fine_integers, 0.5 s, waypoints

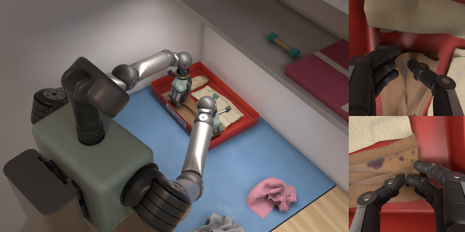R 681 75 42, 36 12 -92, -32 -92 -24, 0, tips 0 -12 146, 23 19 146, 0 6 144, -23 20 146. L 721 290 35, -3 0 -100, 99 -14 -3, 11, tips 0 10 145, 23 -18 147, 0 -19 147, -23 -20 146. Base. Camera -284 -606 1349, 50 47 -73, 69 -73 1
68070,7459,4214,-28649,5347,-5074,0,0,-1183,14565,2303,1933,14617,0,575,14449,-2303,1952,14638,72056,29032,3514,-23608,-20470,332,1137,0,980,14500,2303,-1816,14653,0,-1927,14670,-2303,-2004,14646,0,0,0

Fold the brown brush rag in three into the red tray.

67637,7526,4199,-28650,5348,-5071,0,0,-767,14420,2303,1942,14612,0,-157,14104,-2303,1965,14635,71479,29088,4351,-23540,-20410,365,1053,0,939,14484,2303,-1855,14658,0,-1899,14645,-2303,-2074,14651,-3,-4,1
